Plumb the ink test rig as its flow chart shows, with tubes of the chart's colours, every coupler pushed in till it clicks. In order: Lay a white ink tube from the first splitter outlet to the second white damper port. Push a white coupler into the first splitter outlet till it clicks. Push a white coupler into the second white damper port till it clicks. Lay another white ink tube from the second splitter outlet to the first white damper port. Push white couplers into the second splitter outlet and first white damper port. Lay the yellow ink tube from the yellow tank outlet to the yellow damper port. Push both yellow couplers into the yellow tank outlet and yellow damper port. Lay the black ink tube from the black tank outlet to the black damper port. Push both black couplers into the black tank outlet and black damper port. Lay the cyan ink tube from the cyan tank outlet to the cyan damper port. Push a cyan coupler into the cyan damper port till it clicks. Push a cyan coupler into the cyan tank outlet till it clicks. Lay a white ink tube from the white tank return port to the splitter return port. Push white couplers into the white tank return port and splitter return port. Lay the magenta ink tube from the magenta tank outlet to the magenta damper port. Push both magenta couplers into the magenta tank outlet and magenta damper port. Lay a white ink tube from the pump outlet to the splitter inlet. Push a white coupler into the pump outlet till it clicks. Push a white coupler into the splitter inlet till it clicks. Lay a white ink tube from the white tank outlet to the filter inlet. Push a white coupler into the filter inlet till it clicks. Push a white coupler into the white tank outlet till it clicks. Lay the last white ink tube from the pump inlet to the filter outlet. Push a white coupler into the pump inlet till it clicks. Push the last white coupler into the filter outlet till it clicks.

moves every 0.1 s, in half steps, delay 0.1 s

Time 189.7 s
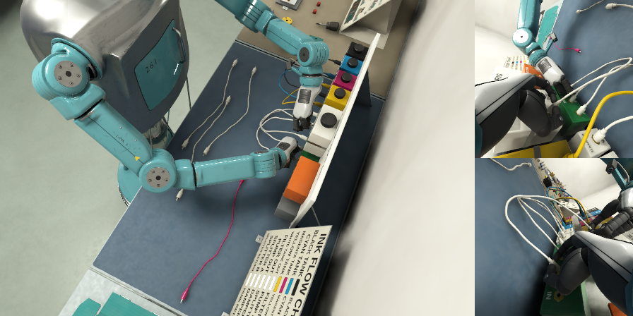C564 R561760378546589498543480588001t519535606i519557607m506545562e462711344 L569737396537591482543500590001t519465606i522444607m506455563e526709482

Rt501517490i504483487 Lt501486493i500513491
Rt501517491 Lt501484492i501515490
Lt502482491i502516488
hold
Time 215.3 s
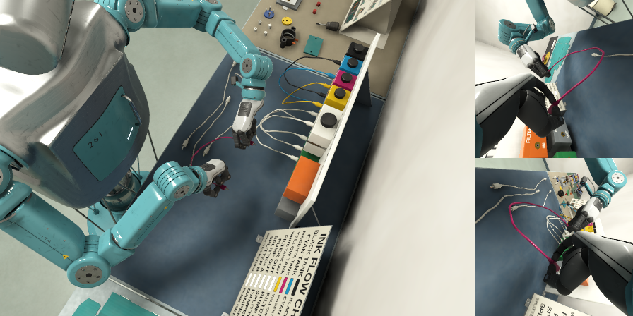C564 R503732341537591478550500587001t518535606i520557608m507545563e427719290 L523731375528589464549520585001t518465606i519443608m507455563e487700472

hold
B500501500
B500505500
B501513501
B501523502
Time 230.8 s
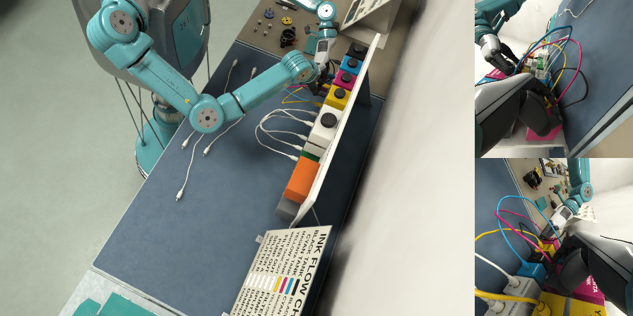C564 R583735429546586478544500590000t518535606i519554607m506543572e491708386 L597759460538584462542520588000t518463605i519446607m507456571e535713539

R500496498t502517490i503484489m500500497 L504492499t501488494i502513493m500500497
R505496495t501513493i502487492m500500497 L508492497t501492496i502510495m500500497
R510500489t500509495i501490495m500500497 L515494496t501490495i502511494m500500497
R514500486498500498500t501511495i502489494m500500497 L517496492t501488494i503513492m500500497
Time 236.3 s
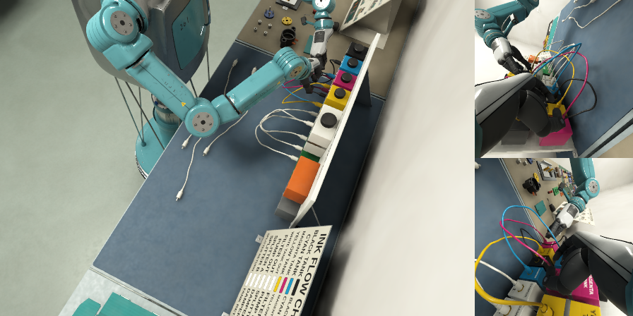C564 R576733431546586479547497588009t518530607i518564607m506543571e487711384 L591748462538584462542520588009t518470607i518435607m507457571e534710549

R471502480511534495500 L460424514497486504500
R473502480511534493500 L464448511493474505500
R473502478511534493500 L471474504491466507500m500500501
R473502476511534493500 L478490499491464509500
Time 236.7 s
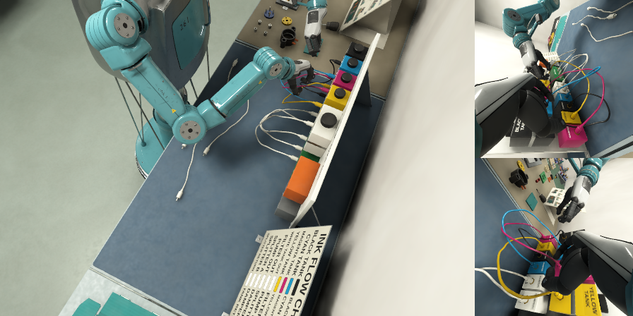C564 R568733427544586475566488575011t518529607i518566607m506543574e478718383 L583732466541584465533522592011t518471607i517435608m507457574e531706560

R469504473509534495500 L480500497491464509500
R466504471508534497500 L482502497493462507500
R460504466508534499500 L480504495495462507500
R455504459506534501500 L479506495497462508500
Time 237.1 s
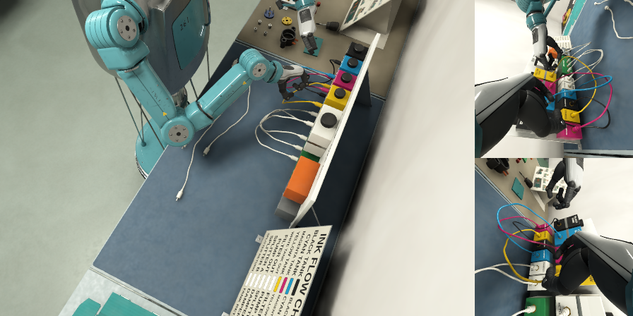C564 R562733421540587471581480555011t518529607i518566607m506543574e469724385 L578731466545585471506529595011t518471607i517435608m507457574e526709563

R448506452503534505500 L477508495499462508500
R441506447503536507500 L475506494503462508500
R439506445503536508500 L473506494505462509500
R439506445503534510500 L473506494507462509500
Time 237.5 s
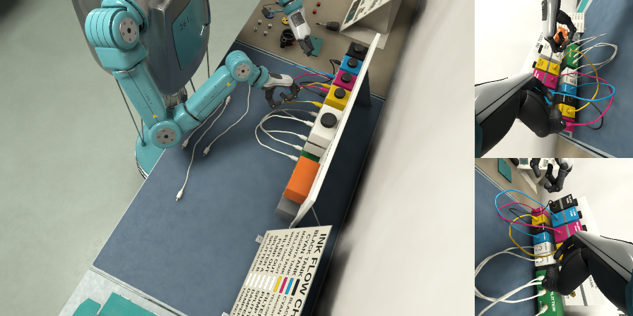C564 R550734411530589466593480532011t518529607i518566607m506543574e460728385 L573732465546587483479529593011t518471607i517435608m507457574e519718558

R439506445501534510500 L471508494509462509500
R439506445501536508500 L469508494511464510500
R439506445503536508500 L467508493511464510500
R439506443503534508500 L469508494511464510500
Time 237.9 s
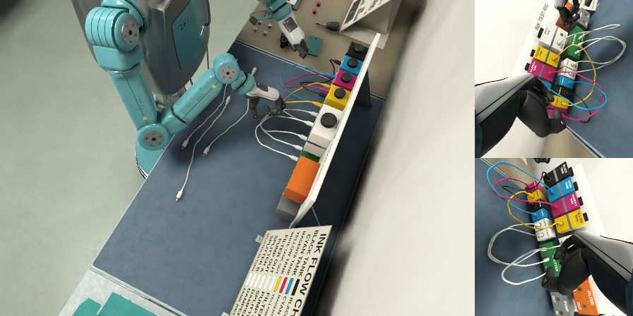C564 R537736400515591462599486507011t518529607i518566607m506543574e451730385 L567734464542591500452522585011t518471607i517435608m507457574e513727546

R439506443503534510500 L469508492511464510500
R439506443503536510500 L469510492511464510500
R439506443501536508500 L469510494511464510500
R441508445501534508500 L471510494510464512500
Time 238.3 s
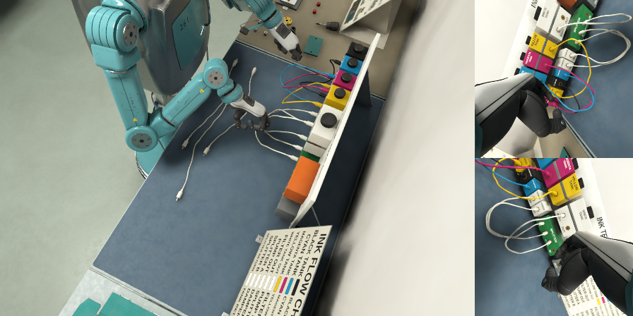C564 R523737387500593463598493481011t518529607i518566607m506543574e444731384 L560736464533593517430512571011t518471607i517435608m507457574e510731532

R448506452501530508500 L471508494510466512500
R457504460501524508500 L473508494511470510500
R468502469501518506500 L480506495507476505500
R477502479502514502500e489496490 L488504498504484503500
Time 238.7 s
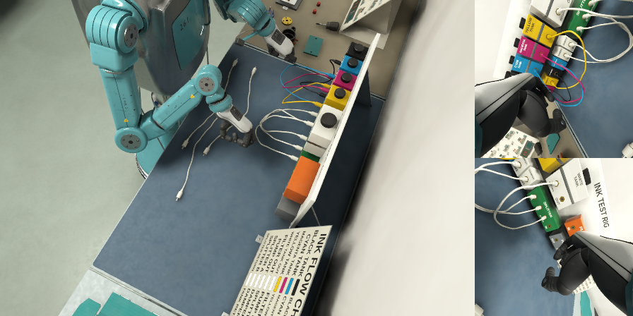C564 R511738377487593465592498460011t518529607i518566607m506543574e438731383 L553738463520593530414502552011t518471607i517435608m507457574e507733519

R487502490e493496493 L494502499502492502500
R496500497500502502500
R500500500
hold
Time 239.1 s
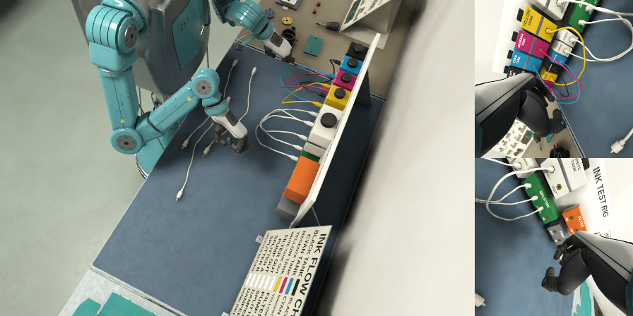C564 R508738374483593467589500454011t518529607i518566607m506543574e436731382 L551738463516593533411499545011t518471607i517435608m507457574e506733516

hold
hold
L500500502
hold
hold
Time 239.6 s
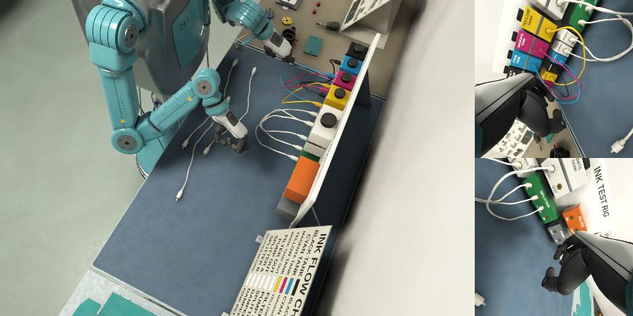C564 R508738374483593467589500454011t518529607i518566607m506543574e436731382 L551738463516593533411499545011t518471607i517435608m507457574e506733516

hold
B496501500
B485502501
L498500502 B470503502
B457505502
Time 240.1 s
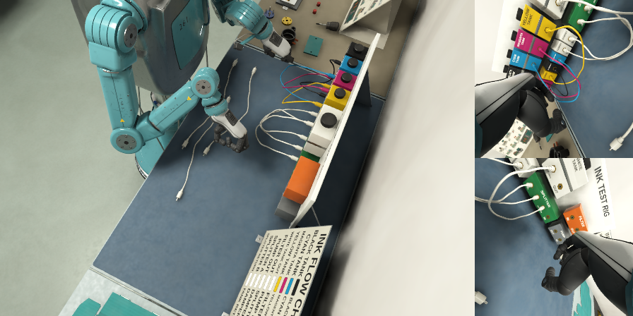C564 R507739375482593467589500454011t518529607i518566607m506543574e434731383 L550739464516593533411499545011t518471607i517435608m507457574e504733517

B448506503
B445507503
B446506503
L500500500 B452506502
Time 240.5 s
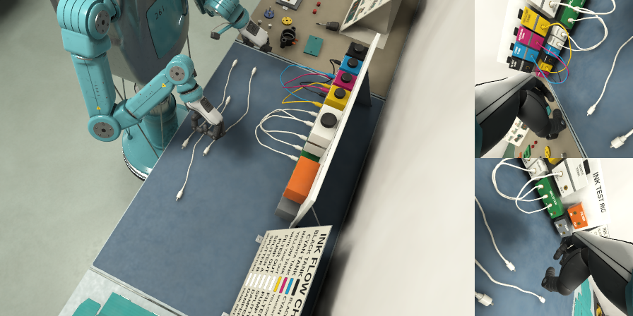C564 R488738386483593467589500455011t518529607i518566607m506543574e416731393 L530738475516593533410499544011t518471607i517435608m507457574e485733528

B463504502
B477503501
hold
hold
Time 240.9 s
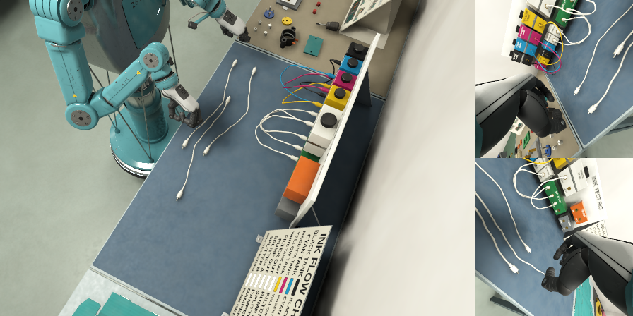C564 R472738395484593466590500456011t518529607i518566607m506543574e401731401 L514738484516593533410500544011t518471607i517435608m507457574e469733537

hold
hold
hold
hold
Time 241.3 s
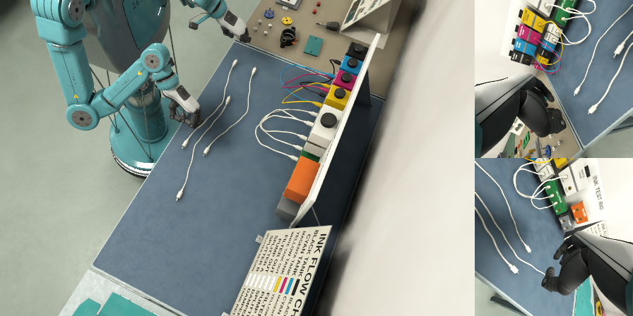C564 R473738395483593466590500456011t518529607i518566607m506543574e401731401 L515738484516593534410499544011t518471607i517435608m507457574e470733536

hold
R500522500 L500522500
R498544500 L500544500
R498560502 L500560500
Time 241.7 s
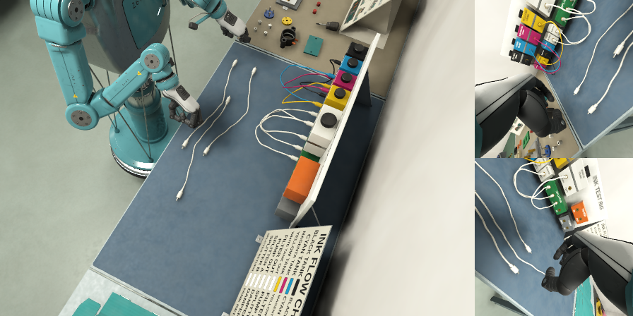C564 R473740395483593467590500455011t518529607i518566607m506543574e400731401 L515740484515593534410499544011t518471607i517435608m507457574e469733537

R498568502 L502568498
R498572500 L502574500
R496572499 L502572500500500498500
R496560499 L500560500
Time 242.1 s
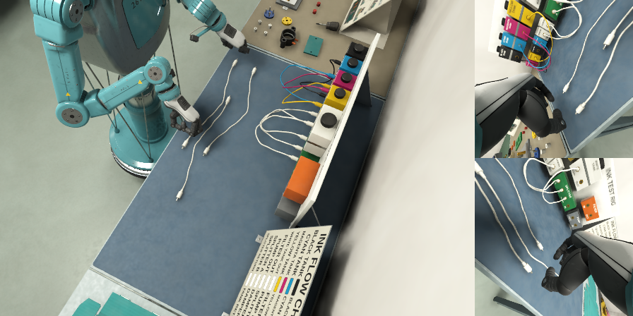C564 R473754395483593466590500455011t518529607i518566607m506543574e392731404 L515754484515593534410499543011t518471607i517435608m507457574e464735542

R498546502500498500500 L500544500
R500524500 L500524500
R500508500
hold
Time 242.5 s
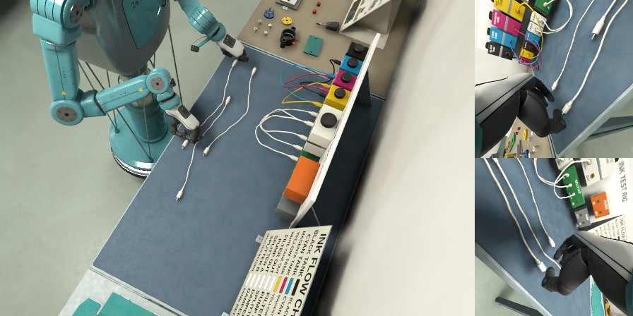C564 R472764395483593466590500456011t518529607i518566607m506543574e389731405 L515764484516593534410500543011t518471607i517435608m507457574e461735545

L500500500
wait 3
L500500498
L502498498
L502498498
hold
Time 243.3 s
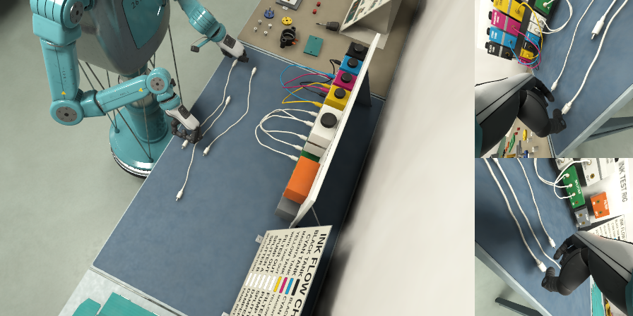C564 R472764395483593466590500456011t518529607i518566607m506543574e389731405 L515764484516593534410500544011t518471607i517435608m507457574e461735545

hold
R500522500 L500524498
R502542500500498498500 L501544496
R502544502 L500546498e499500508
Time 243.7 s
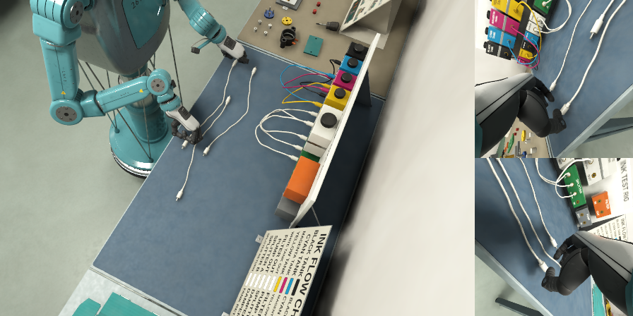C564 R472767395483593466590500456011t518529607i518566607m506543574e388731405 L516767483516593534410500543011t518471607i517435608m507457574e461735545

R500532500 L500532500
R500518500 L500518500
hold
hold
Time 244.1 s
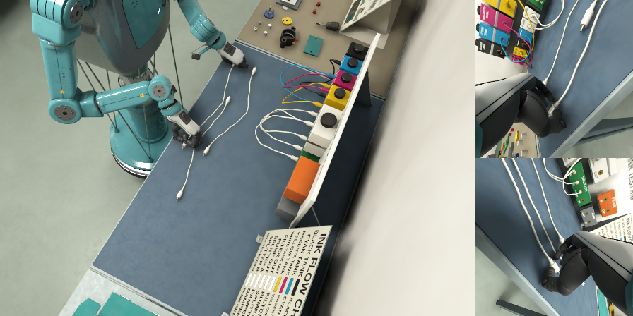C564 R473772395484593466590499457011t517529607i518566607m506543574e387731406 L516772483516593534410500543010t518471607i517435608m507457574e461735546

hold
R500502500t500503500i500498501 L500504502t500497500i500503500
R500504500t500505500i500495501 Lt500495500i501505500
L500506500
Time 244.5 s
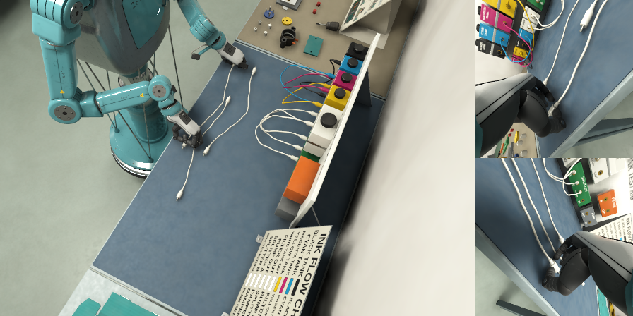C564 R473772395485593466590499457009t517530606i518565608m506543574e387731406 L516773483516593534410500544009t518470606i518436607m507457574e461735546

Ri500495500 Li500504501
Ri500495500 Li500504501
Rt500501500i500495500 Lt500499500i500504501
Ri500495500 Lt500503500i500500501
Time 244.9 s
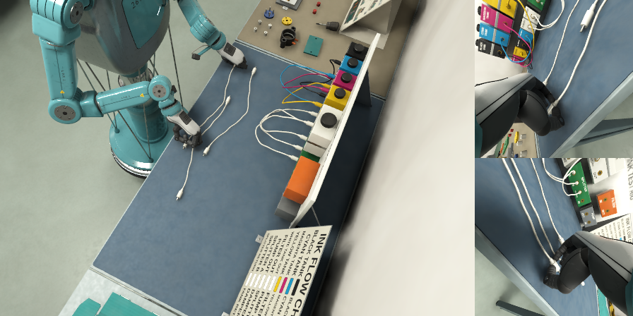C564 R473772395485593466590499457003t517534607i518559608m506543574e387731406 L516773483516593533410500544003t517466606i518441607m507457574e461735546

R498500502t501505497i501494497m500500499 L498500502t501495497i501505497m500500499
R498476502500494502500t502513493i503487493m500500497e502494484 L498478502502504500500t502487493i503511493m500500497
R501446504500488502500t503520488i504482488e504490474 L500450500502510500500t502482490i503516490
R510428514498478500500t502515492i503485491m500500497e510490469 L504432499504520503500t501487494i501512493m500500497
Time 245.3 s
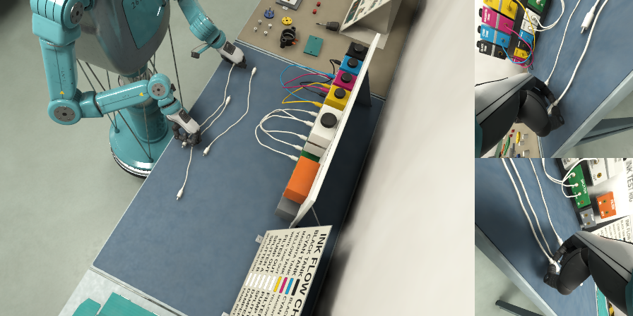C564 R473769395485593466591500459001t518535606i518557607m506543572e387731405 L516769483517593534411500545000t518465605i521442607m507457572e461735546

R519428523498468500500t501511495i502489494m500500497 L507428497508528503500t501491497i499510495m500500497
R522434527498462500500t501508497i502492496m500500497 L507432495510532503500t501495498i498508496m500500497
R524436528500462500500t501508496m500500497 L507436493507534505500t502495498m500500497
R522438527500462500500m500500497 L507438495507534505500t502494497m500500497
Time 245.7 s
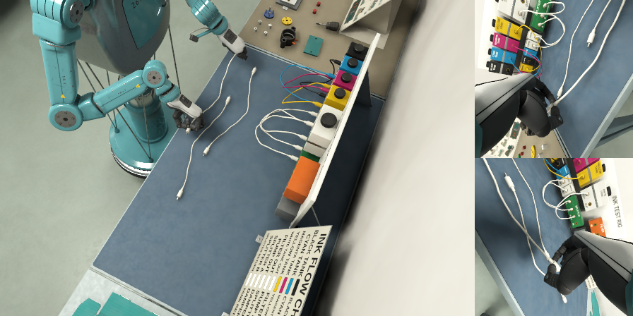C564 R477754400494592462598499482000t518535606i519557608m506543569e390729399 L517755482522591534422495563000t517465605i518442608m507457569e467734546

R522440527500462500500m500500497 L507440497507534505500
R524444530498462500500i500491495m500500497 L505444495509534505500m500500497
R524448532498462500500 L505450495509534505500
R524456532500462500500m500501498 L505458495507534505500
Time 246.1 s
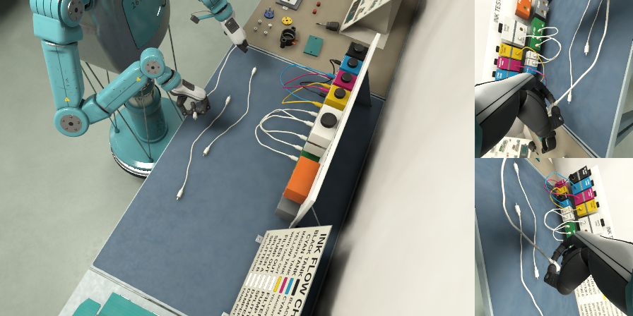C564 R482742406505592461599499510000t518535606i519557608m506544565e396726392 L518742481527590533441488580000t518465605i518443607m507457565e476731545

R525464534500462500500 L505464497507532505500m500499498
R525470536500462498500 L505470497508532503500
R525476538500462498500 L505476497508534503500
R527482538500462500500 L503482496507534505500
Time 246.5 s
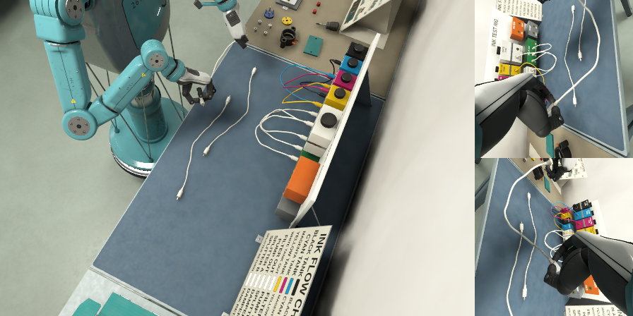C564 R488734414516592463593498537001t518535606i518557608m506544564e404723388 L519735480533589531462482591001t518465605i518443607m507456563e483727545

R529488540498462500500 L500486498507534505500
R528494542500462500500 L502490498507534505500
R528498542500462500500 L502494498507532505500
R528500542500462500500 L503496496507532505500
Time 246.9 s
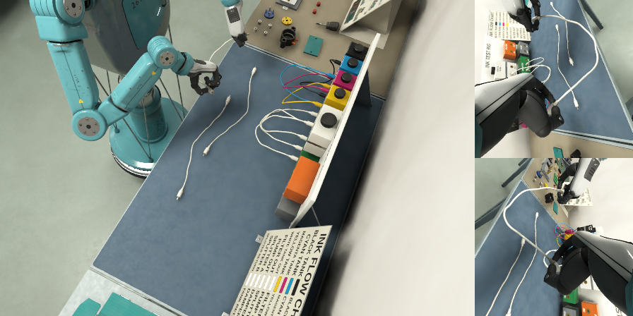C564 R494732422526591468579499562001t518535606i518557608m506544564e411721386 L520732479537589527487476596001t518465605i518443607m507456563e488724546

R528500542498462498500 L501498496507534505500
R528500542500462498500 L500500498507534505500
R526500542500462500500 L500502498507534505500
R527500540500462500500 L502500498508532503500
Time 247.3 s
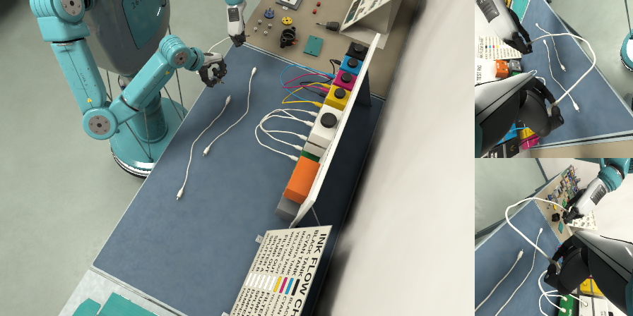C564 R501732432534591476559499581001t518535606i518557608m506544564e419720386 L520732479540589523511470595001t518465605i518443607m507456563e492721546

R527500538500464500500 L500500498508532503500e525476508
R522500531500472500500t501509495i502491494m500501499 L500500498506526503500
R515498522500482498500t501508496i502491495 L500500498504518503500e521480509
R507500511500490498500
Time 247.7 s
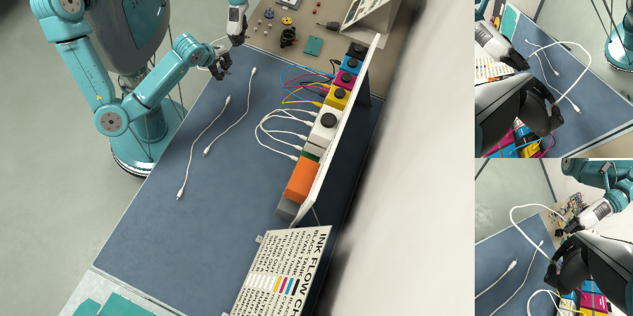C564 R506732439539591484538500592001t518535606i519557608m506545563e427717387 L520732478543589518531466589001t518465605i518443607m507456563e496717548

L500500500502502502500
hold
hold
hold
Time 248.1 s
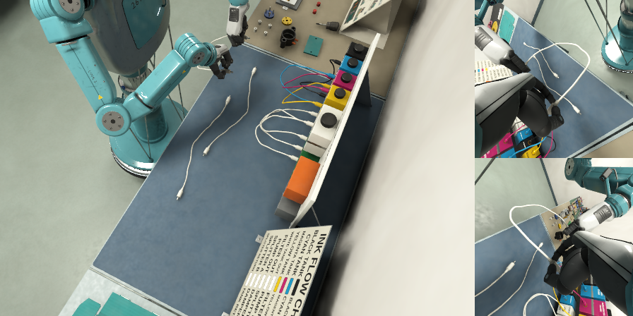C564 R506732440540590485536499593001t518535606i519557608m506545563e428717388 L520732478542589518534466588001t518465605i518443607m507456563e498715548

hold
B502498499
B507490498
B514480496
B520470494
B526461491
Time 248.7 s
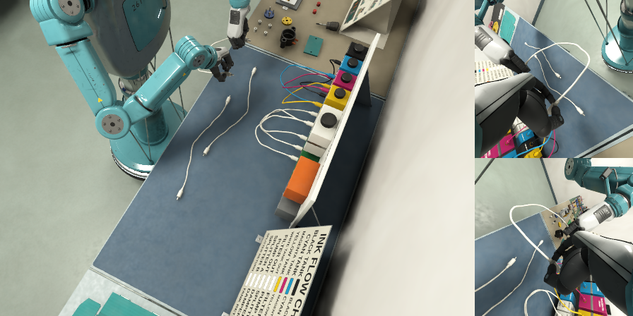C564 R507732435540590485536500593001t518535606i519557608m506545563e429717383 L521732473542589518534466588001t518465605i518443607m507456563e500715543

B530455490
B533450489
B535448489
B535448488
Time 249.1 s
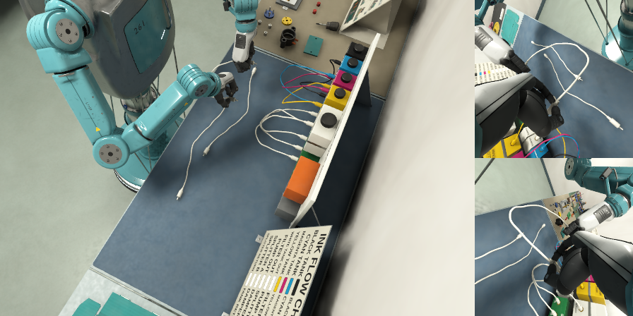C564 R511732410540590484539500592001t518535606i519557608m506545563e430717360 L526732447543589517537466586001t518465605i518443607m507456563e506715518

B533450489
B531453490
B527459491
B522468493
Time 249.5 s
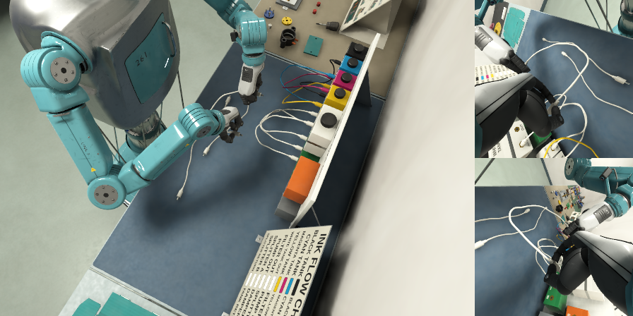C564 R514732380539590483542499591001t518535606i519557608m506545563e432717333 L530732416543589516540466585001t518465605i518443607m507456563e513715488

B516477495
R499498506 B509487497
hold
hold
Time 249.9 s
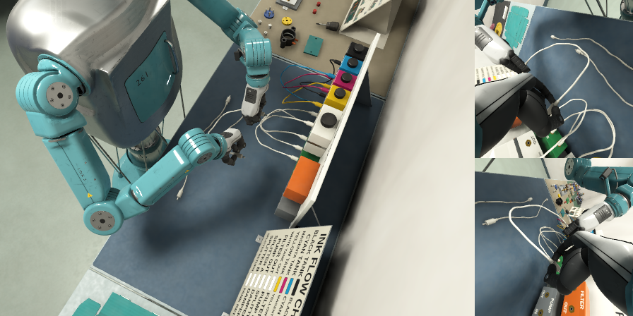C564 R515732365539590482544499590001t518535606i519557608m506545563e432717320 L532732401543589515541466584001t518465605i518443607m507456563e516715473

hold
Lt500494498i502509495m500499500
hold
hold
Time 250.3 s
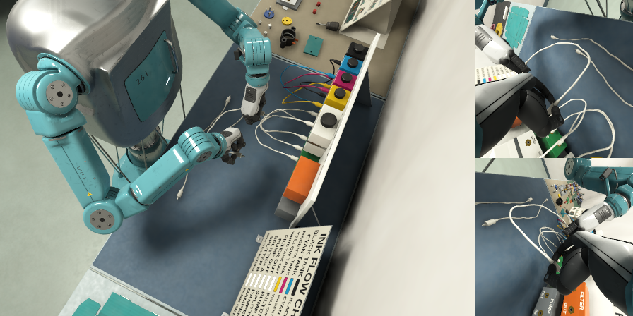C564 R515732366539590482544499590001t518535606i519557608m506545563e432717320 L532732402544589515541466584001t518465606i518443607m507455563e516715474

hold
R504504499 L502502498
R519522493 L511512492
R540544486 L522526485
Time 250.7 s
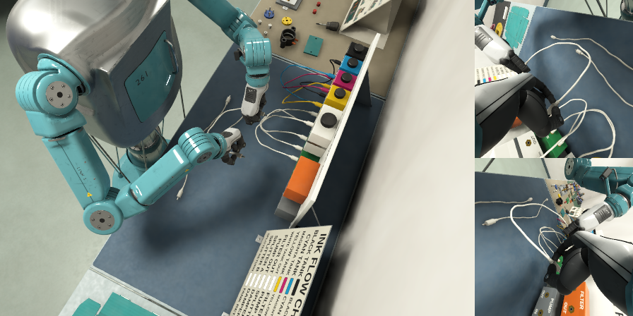C564 R515732365539590482544499590001t518535606i519557608m506545563e432717320 L532732402544589515541466584002t518465606i519443607m507455563e516715474

R557562480 L534542477
R568572475t502509495i501491494 L543552470
R570574474t502511494i501489493 L547556466t501492497i501509494
R568572473500500500500t502513493i502487492 L549556467t501490496i502511493
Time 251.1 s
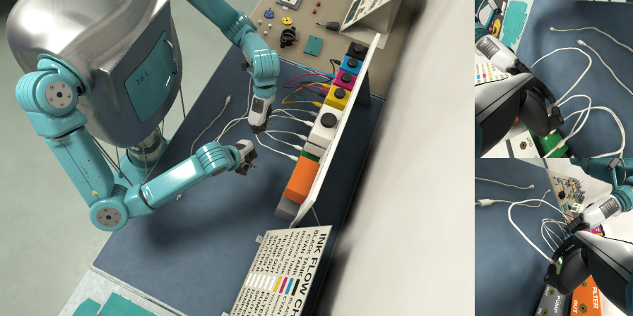C564 R526744361538591482544500590001t518535606i519557608m506545563e436718323 L538740397543589515541466584002t518466606i519443607m507455563e515715471

R564564473t502515492i503486491 L547556468t502488494i503512491
R562554473t502516491i504484490 L543550470t502486493i503514490
R554534473t502518489i504483488 L534540477t502485492i502516488
R543518480 L523528483t502483491i504517487
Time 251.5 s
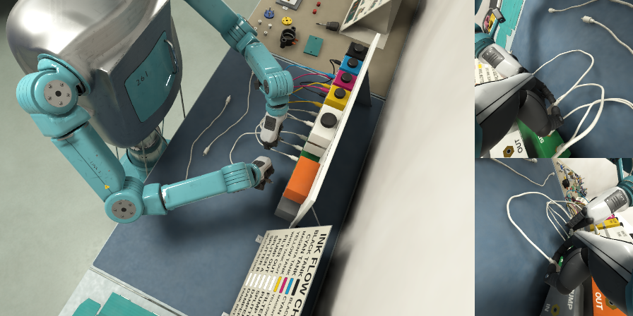C564 R540758355538591482544500590001t519535606i518557608m506545563e444717328 L548752390543589515541465584001t518465606i519443607m507455563e515715466

R526506490 L511514492
Rt501514492i503486491m500500499 Lt501487494i503514490m500500499
R500498498t501510495i502489494 Lt501492497i502511493
Rt501507497i502492496 L500500500t500494498i501508494
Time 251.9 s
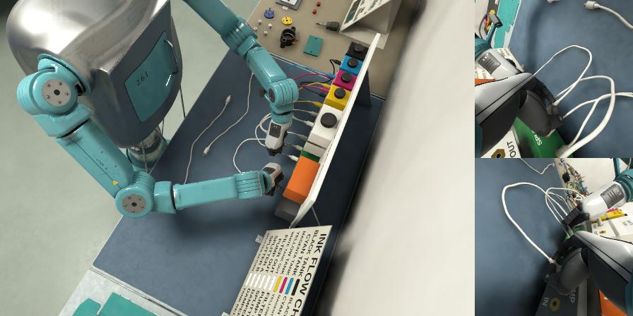C564 R546760353538591482543500590000t518536605i518557608m506545563e449715330 L552756388544589515541466584001t518465606i519443607m507455563e515714463

Ri502492495
hold
hold
hold
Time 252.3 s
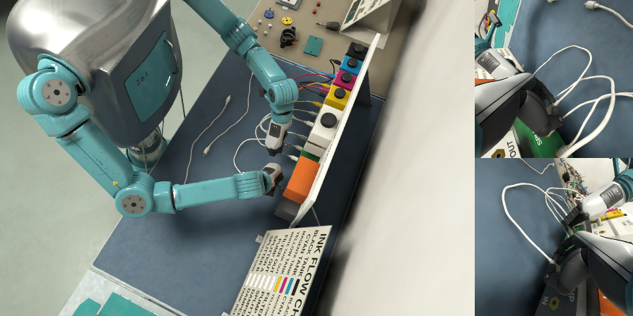C564 R546760353538591482544500590001t519535606i519557608m506545562e449715330 L552756388544589515541466584001t518465606i518443607m507455562e515714463

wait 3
R504500499
R508500497 L500500502
R508500497
R507500497
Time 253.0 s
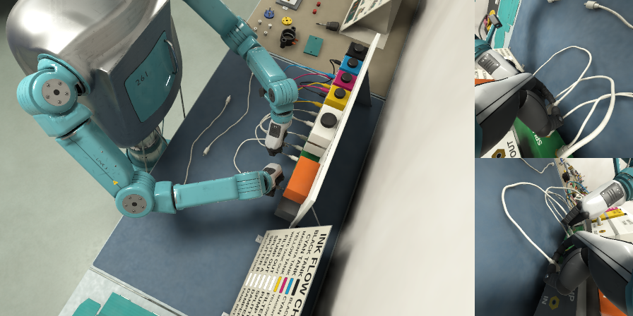C564 R547760352538591482544500590001t519535606i519557608m506545562e450715330 L552756388544589515541466584001t518465606i518443607m507455562e515714464

R507500497
R507498497
hold
Rt500509496i501491495m500500501
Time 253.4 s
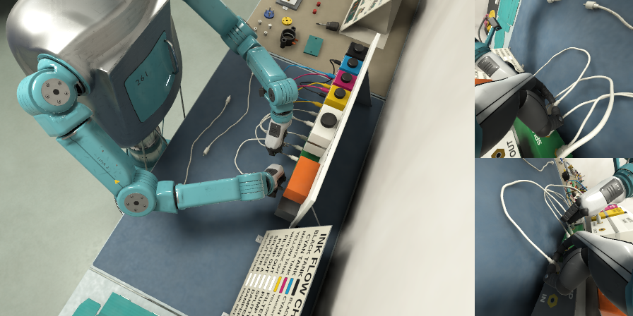C564 R548760352538591482544500590001t519535606i519557608m506545562e451714330 L551756388544589515541466584001t518465606i518443607m507455562e515714464

Rt500511494i501489493
Rt501513493i502487492
Rt501515492i503486491
R502500498t502517491i504484490
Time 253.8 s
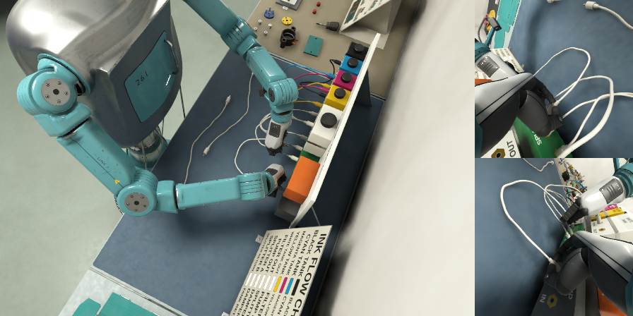C564 R548760352538591482543500590001t519535606i518557608m506545563e451714330 L551756388544589515541466584001t518465606i518443607m507455562e515714464

Rt502518489i504483488
hold
R502498498
R507494495
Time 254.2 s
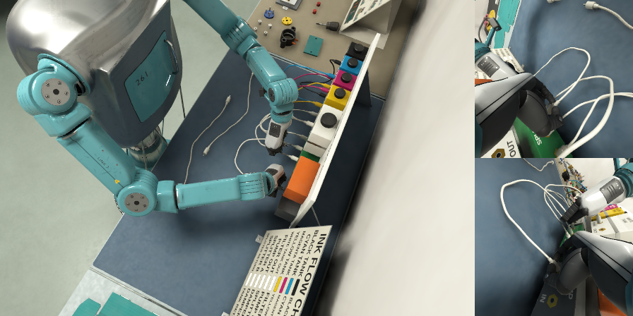C564 R548760352538591482544500590001t519536606i518557608m506545563e451714330 L551756388544589515541466584001t518465606i518443607m507455562e515714464

R511490492
R514486488
R516484486 L500500498
R516486486
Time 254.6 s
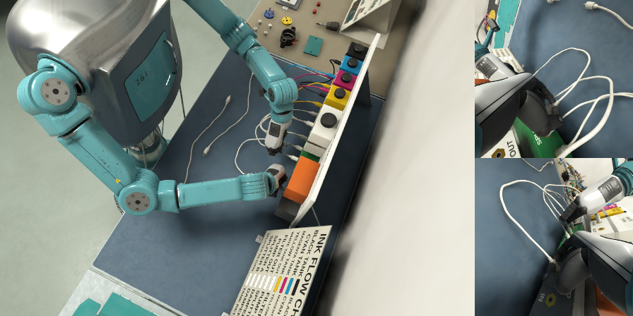C564 R548759352538591482543500590000t520536605i518557608m506545563e452713331 L551756388544589515541466584001t518465606i518443607m507455562e515715464

R512490488
R505492491
R501494494
Rt498517490i504482488
